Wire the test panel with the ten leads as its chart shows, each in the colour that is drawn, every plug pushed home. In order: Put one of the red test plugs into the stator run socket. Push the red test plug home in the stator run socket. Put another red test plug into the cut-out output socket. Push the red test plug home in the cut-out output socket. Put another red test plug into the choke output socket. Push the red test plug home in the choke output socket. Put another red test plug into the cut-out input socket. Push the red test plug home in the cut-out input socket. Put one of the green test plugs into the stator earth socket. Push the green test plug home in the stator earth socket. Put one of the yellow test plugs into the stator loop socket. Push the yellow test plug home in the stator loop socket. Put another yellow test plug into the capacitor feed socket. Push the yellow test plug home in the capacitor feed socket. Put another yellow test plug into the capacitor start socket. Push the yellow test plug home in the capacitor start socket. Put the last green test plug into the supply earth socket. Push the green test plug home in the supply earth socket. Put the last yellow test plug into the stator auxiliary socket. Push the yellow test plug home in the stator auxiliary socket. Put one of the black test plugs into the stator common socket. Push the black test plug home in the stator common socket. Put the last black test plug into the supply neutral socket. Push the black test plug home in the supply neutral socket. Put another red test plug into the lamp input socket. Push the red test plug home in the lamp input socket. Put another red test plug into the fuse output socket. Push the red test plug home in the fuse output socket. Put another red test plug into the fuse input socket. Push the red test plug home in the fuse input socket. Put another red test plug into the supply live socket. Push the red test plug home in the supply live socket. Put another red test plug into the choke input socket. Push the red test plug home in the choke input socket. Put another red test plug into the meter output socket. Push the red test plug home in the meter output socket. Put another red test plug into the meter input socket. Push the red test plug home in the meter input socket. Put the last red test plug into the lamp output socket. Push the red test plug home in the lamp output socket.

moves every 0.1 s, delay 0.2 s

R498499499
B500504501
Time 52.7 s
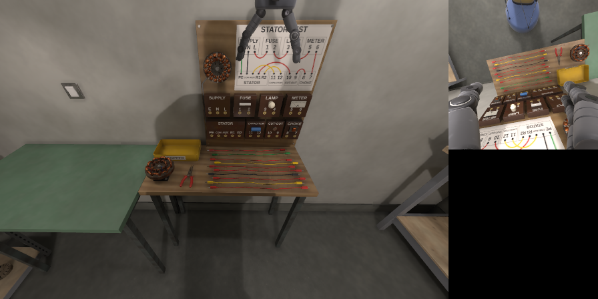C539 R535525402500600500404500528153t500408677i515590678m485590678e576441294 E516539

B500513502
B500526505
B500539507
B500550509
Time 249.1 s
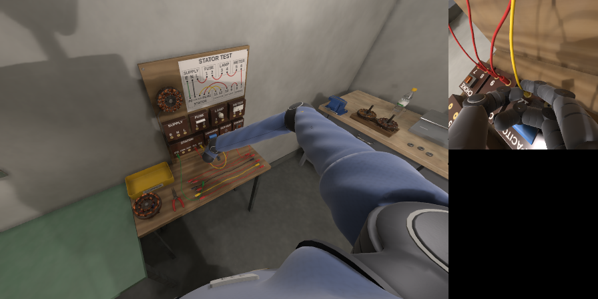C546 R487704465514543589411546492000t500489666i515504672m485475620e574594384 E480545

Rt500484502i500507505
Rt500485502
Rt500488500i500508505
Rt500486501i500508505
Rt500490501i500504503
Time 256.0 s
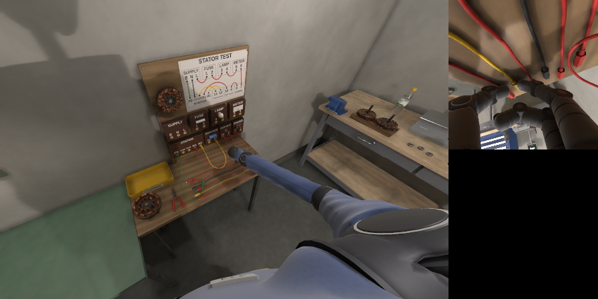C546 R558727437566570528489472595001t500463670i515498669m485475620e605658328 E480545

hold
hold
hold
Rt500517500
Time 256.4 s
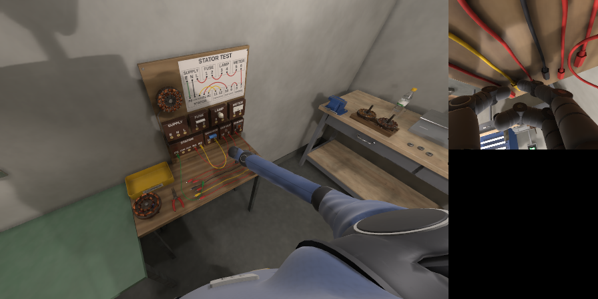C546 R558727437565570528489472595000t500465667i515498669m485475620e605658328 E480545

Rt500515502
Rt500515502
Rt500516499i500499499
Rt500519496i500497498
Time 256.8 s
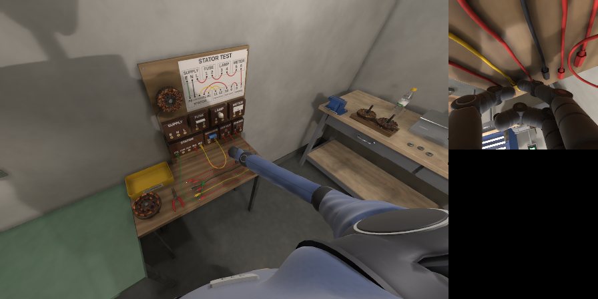C546 R558727437565570528489472595000t500476669i515499670m485475620e605658328 E480545

Rt500523490i500493495
Rt500523490i500485491
Rt500523489
Rt500521490i500483490
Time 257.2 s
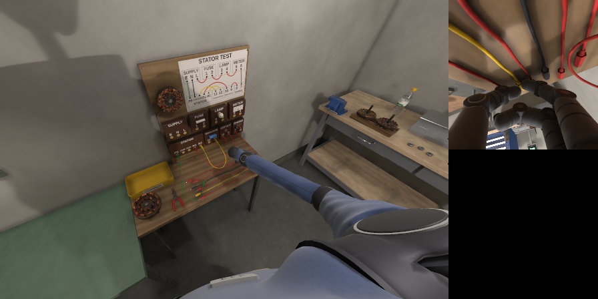C546 R558727437565570528489472595000t500486671i515507673m485475620e605658328 E480545

hold
hold
hold
hold
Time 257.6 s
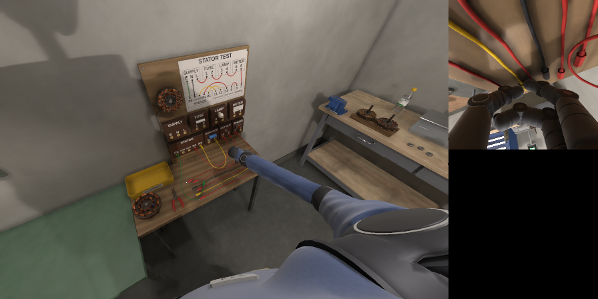C546 R558727437565570528489472595000t500490672i515510673m485475620e605658328 E480545

hold
R500497499
R500495499
R499491499
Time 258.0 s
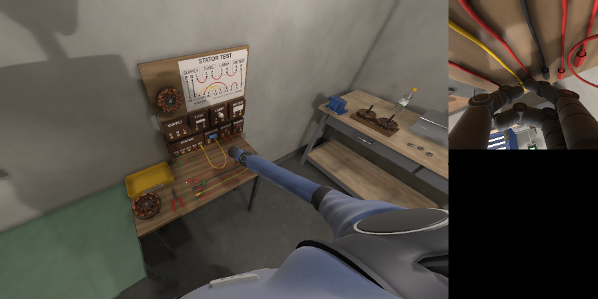C546 R558727437565570528489472595000t500490672i515510673m485475620e605658328 E480545

R499485500500499500500
R499475504500496500500
R499465508500493500500
R499455513500491500500
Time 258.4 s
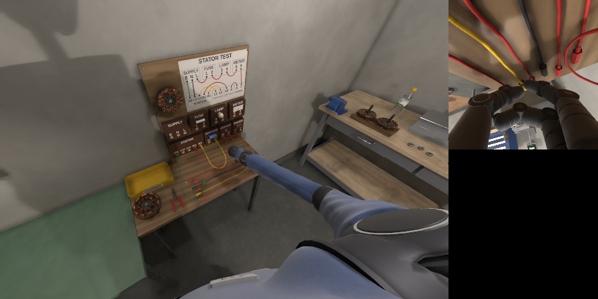C546 R558724438565570529489471595000t500490672i515510673m485475620e606658328 E480545

R499449516501489500500
R498445517501487500500
R498445517501487500500
R498445517501487500500
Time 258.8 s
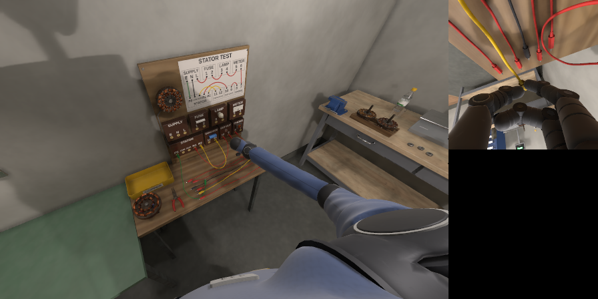C546 R557704444559571539475471592000t500490672i515510673m485475620e612654329 E480545

R498446517501487500500
R497446516501486500500
R493451514501485500500
R482471505501483500500
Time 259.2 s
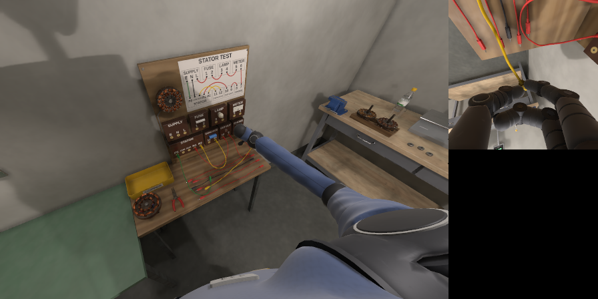C546 R556684451551571548459470586000t500490672i515510673m485475620e614653329 E480545

R469494495501482501500
R461511487501481501500
R459518484501480501500
R458522482501479501500
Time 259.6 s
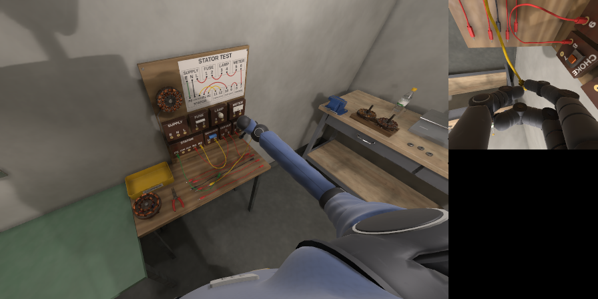C546 R549672455537571559440469574000t500490672i515510673m485475620e611657325 E480545

R457523482500479501500
R457523482500480501500
R457522483500480502500e495512483
R457522483500480502500e495511484
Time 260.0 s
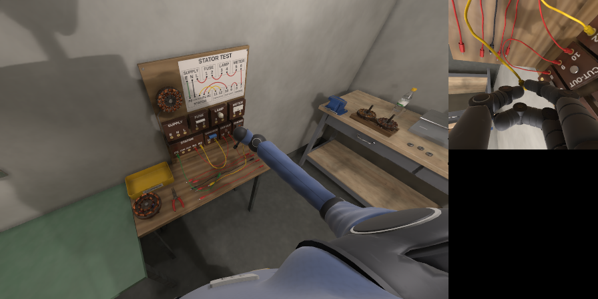C546 R531681449518571568422469554000t500490672i515510673m485475620e610663317 E480545

R457522483500479502500
R456523482500479502500
R456522484499479502500
R456521490499480502500
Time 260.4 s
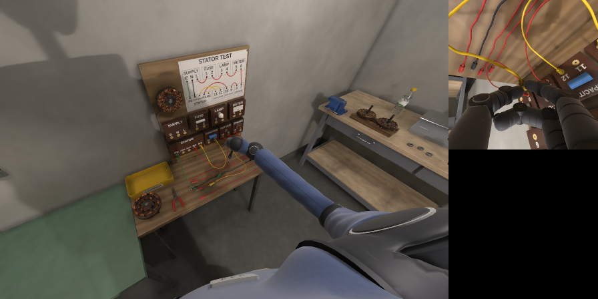C546 R513691442497571570410467530000t500490672i515510673m485475620e609666312 E480545

R457519499499481502500
R460514511500483501500
R466509520499486501500
R474504524499490501500
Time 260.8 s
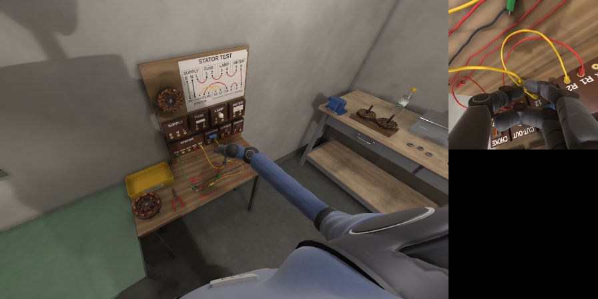C546 R492701439474571565406466501000t500490672i515510673m485475620e602669314 E480545

R482501523499493501500
R489498518500495501500
R492497511
R496498504
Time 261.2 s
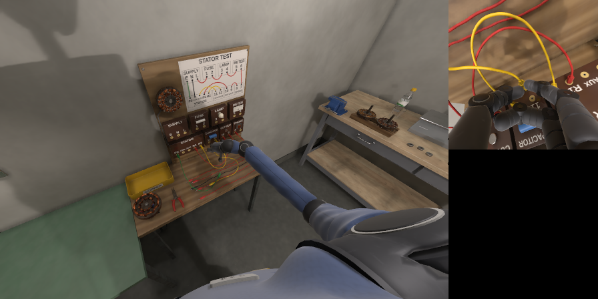C546 R482703449465572560407465488000t500490672i515510673m485475620e595668321 E480545

hold
hold
hold
hold
hold
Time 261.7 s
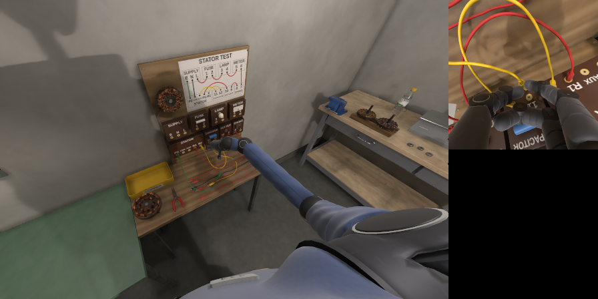C546 R481703451464571560407464487000t500490672i515510673m485475620e593667322 E480545

R499495508
R498491516
R496492517
R494496512
R494496509
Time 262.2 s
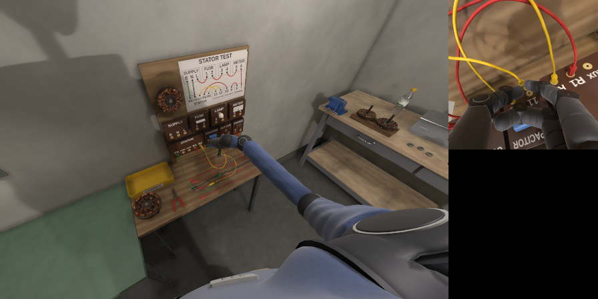C546 R480701456464572560407464487000t500490672i515510673m485475620e591666326 E480545

R495497506
R496497505
R496497505
hold
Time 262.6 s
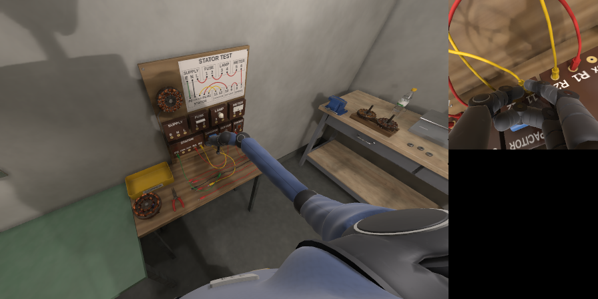C546 R479701460464572560407464487000t500490672i515510673m485475620e588665329 E480545

hold
R498499500
hold
hold
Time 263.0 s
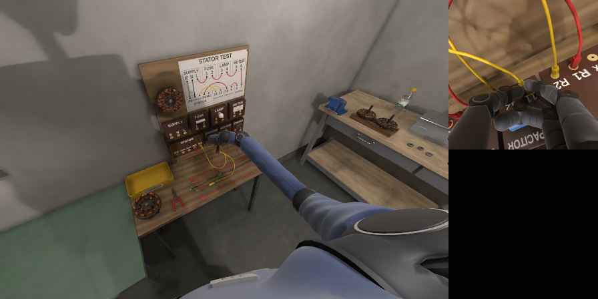C546 R478700461464572560407464487000t500490672i515510673m485475620e587665330 E480545

Rt500487500i500507501
Rt500488499i500512504
Rt500488500i500514506
Rt500488499i500505504
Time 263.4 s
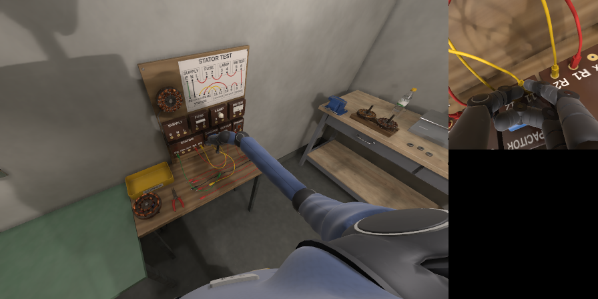C546 R478700461464572560407464487000t500483672i515514674m485475620e587665330 E480545

Rt500494498i500497502
Rt500498498i500494500
Ri500495500
Rt500501499
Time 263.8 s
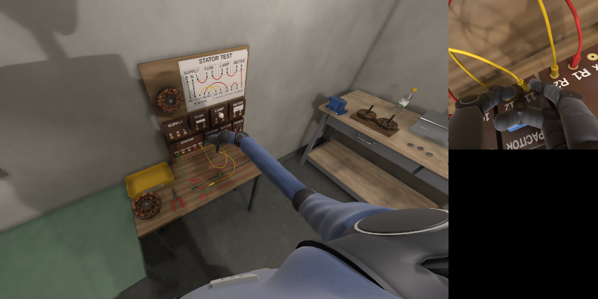C546 R478700461464571560407464487000t500475670i515519678m485475620e587665330 E480545

hold
Ri500499500
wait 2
R501499493500501500500
R503500489501502500500
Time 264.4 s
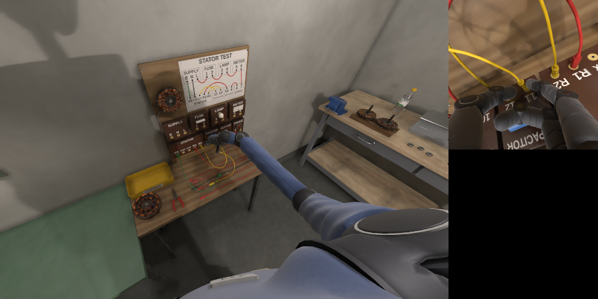C546 R478700461464571560407464487000t500476668i515515678m485475620e587665330 E480545

R503503489
R501506493501501500500
R500505496
hold
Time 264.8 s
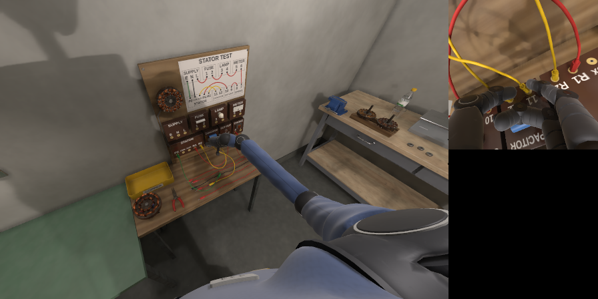C546 R479702458465571561407464489000t500476669i515515678m485475620e590666327 E480545

hold
hold
hold
hold
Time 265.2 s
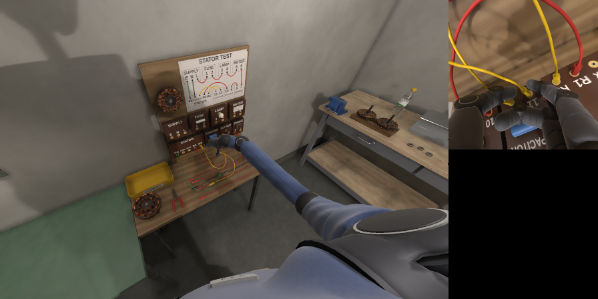C546 R479703457465571561407464489000t500476669i515515678m485475620e590666326 E480545

hold
hold
R499498499
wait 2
Rt500513500i500486493
hold
Ri500488494
Rt500505499i500493496
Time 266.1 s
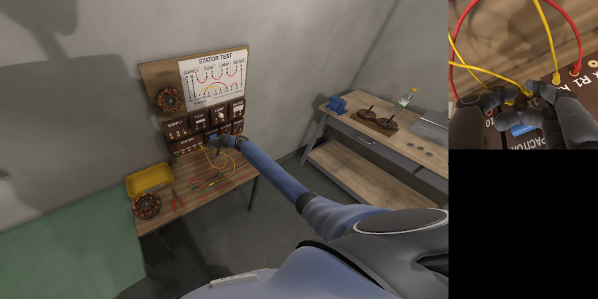C546 R479703458465571562407464489000t500482669i515508675m485475620e590666326 E480545

Rt500508495i500489494
Rt500508495i500485491
Rt500508495i500483490
Rt500508495i500483490
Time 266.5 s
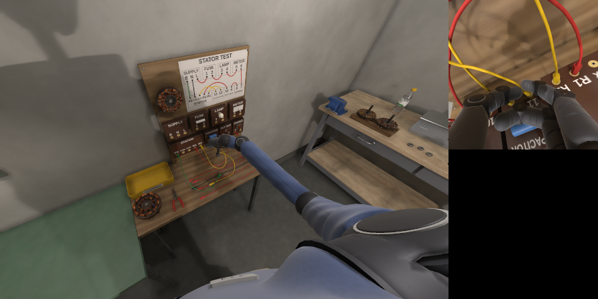C546 R479703458465571562407464489000t500487668i515504672m485475620e590666326 E480545

Rt500509494
Rt500510494i500483490
hold
hold
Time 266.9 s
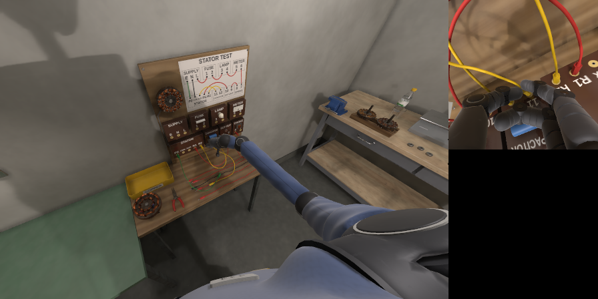C546 R479703458465571562407464489000t500487667i515504672m485475620e590666326 E480545

hold
hold
R500498498
hold
hold
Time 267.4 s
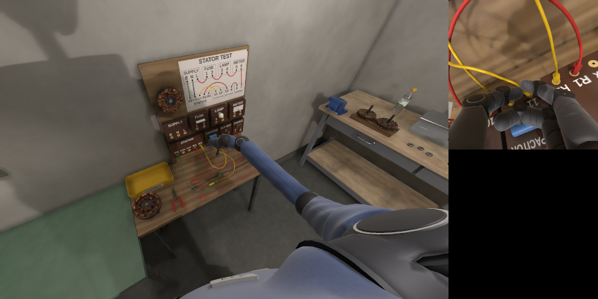C546 R479703458465571562407464489000t500488667i515504672m485475620e590666326 E480545

R498498500
R497498502500501501500
R496497504
R495497506t500502501i500495499
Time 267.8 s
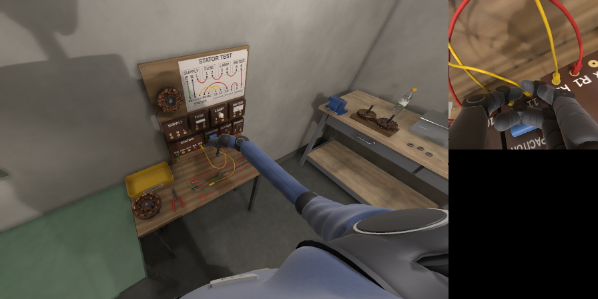C546 R479703458465571562407464489000t500487667i515503671m485475620e589666326 E480545

R494497507t500506499i500493498
R494497507t500510497i500490497
R495498507t500514493i500489496
R495499507t500516492i500487495
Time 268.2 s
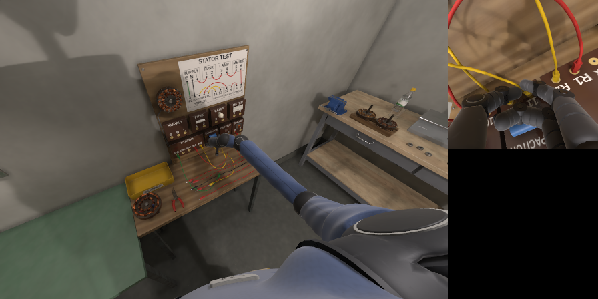C546 R477703460465571561407464490000t500486668i515502672m485475620e587666328 E480545

R496500505t500517491i500485493
R497499505
R497498505
R497496505
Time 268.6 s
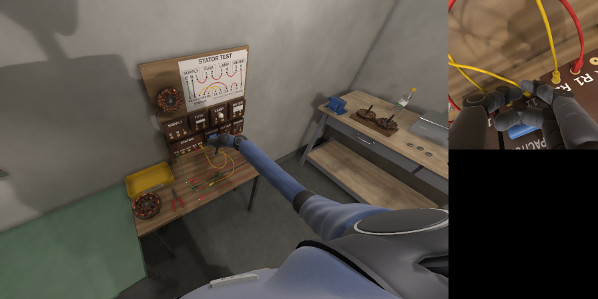C546 R477703460466571561407464490000t500488667i515503672m485475620e587666329 E480545

R497496503
R498497501
R499497500
R499497500
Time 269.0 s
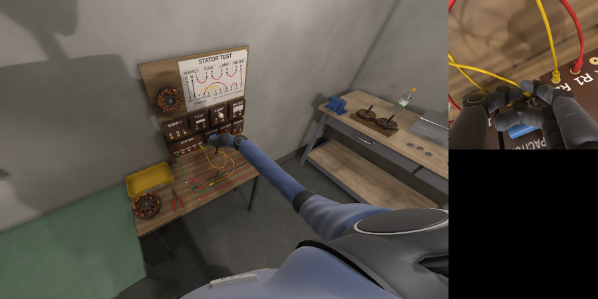C546 R477703460465571561407464490000t500488667i515503672m485475620e587666328 E480545

R499497500
hold
hold
Rt500484502i500507505
Rt500486501i500509505
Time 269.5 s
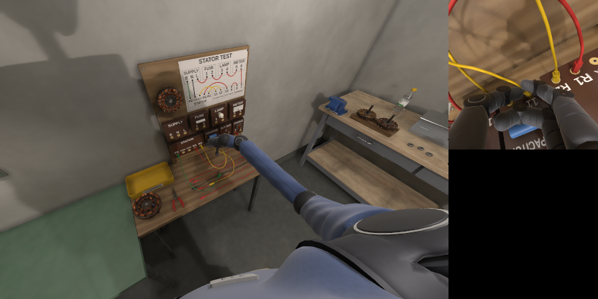C546 R478703459465571562407464490000t500489668i515504673m485475620e588666327 E480545

Rt500489499i500510506
R499498500t500486500i500512505
Rt500489501i500507503
Rt500493502i500498499
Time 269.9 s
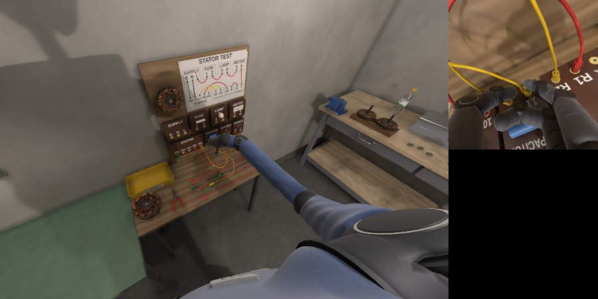C546 R478703460465571562407464490000t500476668i515512678m485475620e588666328 E480545

Ri500493497
Rt500500501i500493497
hold
Ri500496499
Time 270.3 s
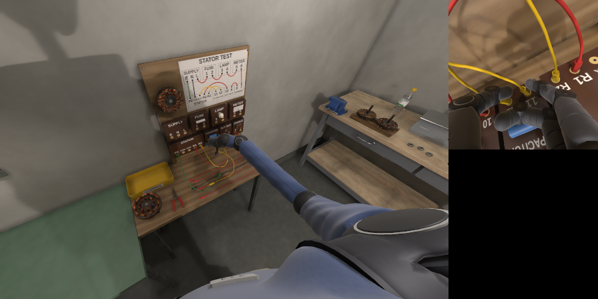C546 R478703460465571562407463490002t500469669i515512678m485475620e588666327 E480545

Ri500495498
Ri500493497
Ri500492496
Re509490510
Re518481518
Ri500499500e521476522
Ri500504502e520475522
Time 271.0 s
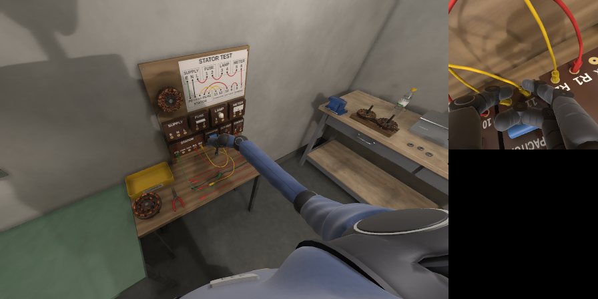C546 R478703459465571562407463490000t500469669i515504675m485475620e590665329 E480545

Ri500508504e518473523
Ri500512505e517473522
Ri500513506e515473522
Ri500509503e513473522
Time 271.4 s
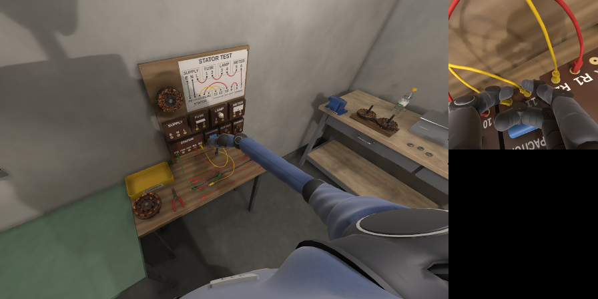C546 R477703459466570562407464490000t500469669i515506675m485475620e598655337 E480545

Ri500498499e512472521
Ri500493496e510472521
Ri500492496e509472520
Ri500495498e507472520
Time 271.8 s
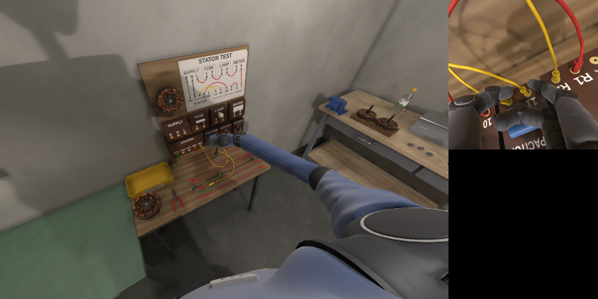C546 R477703459466570562407464490004t500469669i515515680m485475620e605641348 E480545

Ri500497499e506472519
Ri500495499e505472518
Ri500494499e503473518
Ri500494499e502473518
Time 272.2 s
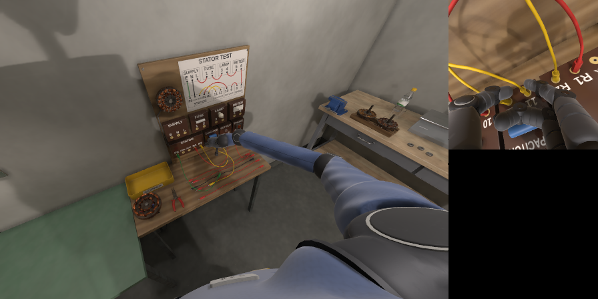C546 R477703459466570562407463490001t500469669i515510677m485475620e607632353 E480545

Ri500495499e501478514
hold
Ri500499498
Ri500500498
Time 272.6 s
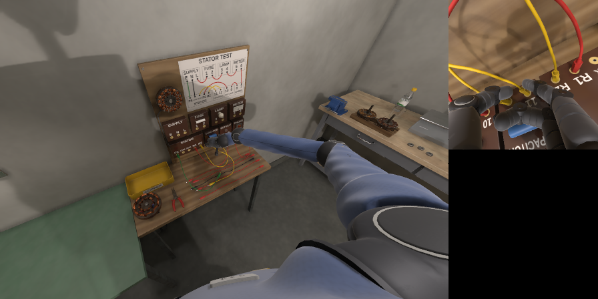C546 R477703459465570562408463490000t500469669i515506677m485475620e609621360 E480545

Ri500503498
Ri500504499
R500498499i500504500
R501496497i500503502
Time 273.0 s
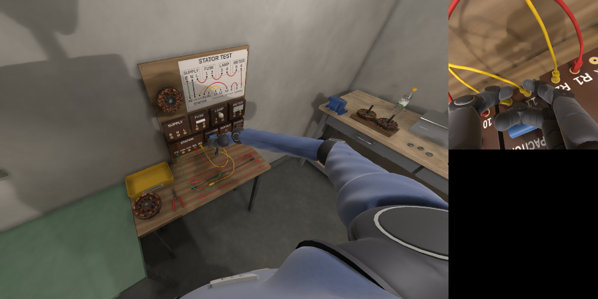C546 R477703459465571562408463490000t500469669i515507676m485475620e609621360 E480545

R503489492i500500503
R508483485500501499500
R513482474500505499500i500497500
R516485464501509499500
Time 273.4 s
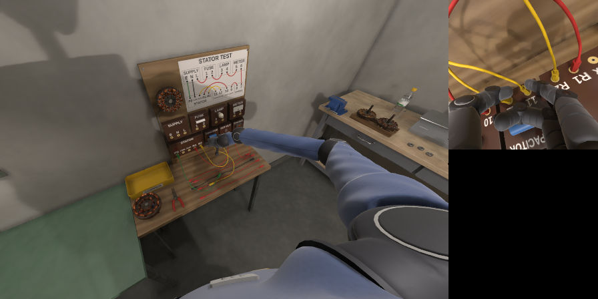C546 R479700457465570562407463490002t500469669i515511678m485475620e612620359 E480545

R515491456501513499500e514505489
R511497452500516498500e504512490
R503503452500518498500e490523490
R497508454500519498500
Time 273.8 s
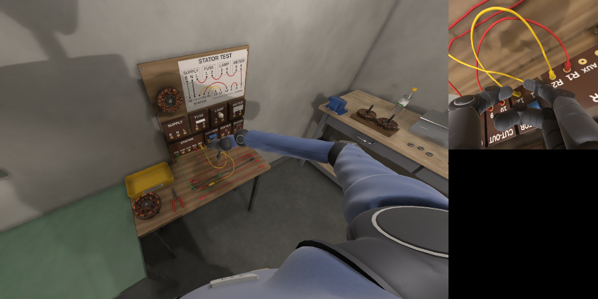C546 R485695445474570566407464500001t500469669i515509677m485475620e617620356 E480545

R492511455500520497500
R490512456500520497500
R490512457501519497500
R491512458501519497500e456563458
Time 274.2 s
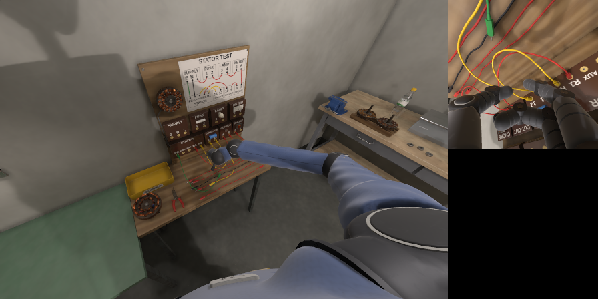C546 R485699424496571570410467528001t500469669i515509677m485475620e606641346 E480545

R491512458500520497500e455556458
R491514458500520497500e458545463
R491517461500520497500
R494522470501519497500
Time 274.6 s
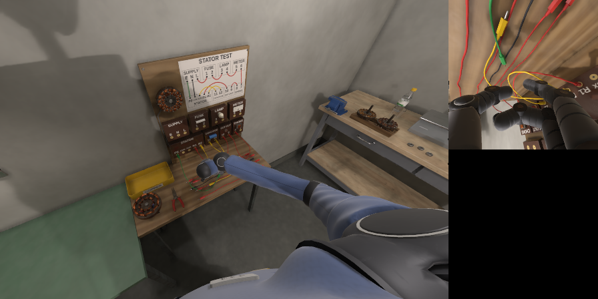C546 R483704408516572568419470551001t500469669i515509677m485475620e590665329 E480545

R501529491501514498500
R508530513500509499500
R512522526
R512512529500502500500
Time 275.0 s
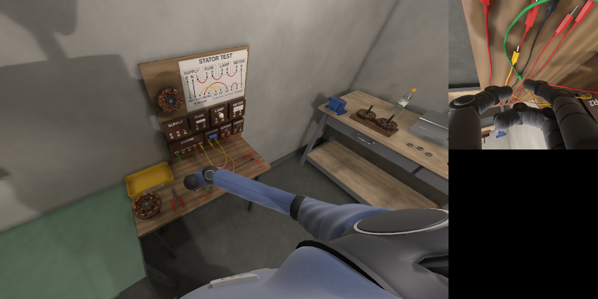C546 R482713399532571563431472566001t500469669i515509677m485475620e583669326 E480545

R511504527
R510501521
R507499514
R504498509
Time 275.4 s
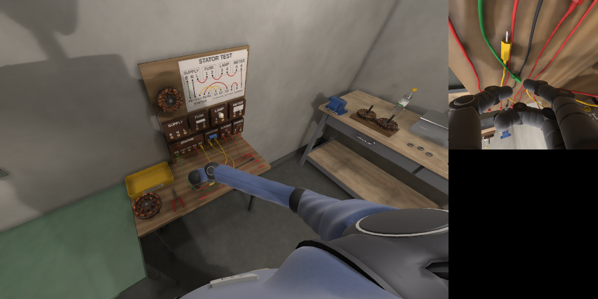C546 R488720412535570562434472570001t500469669i515509677m485475620e584664332 E480545

R501499504
hold
hold
Rt500498500i500497498
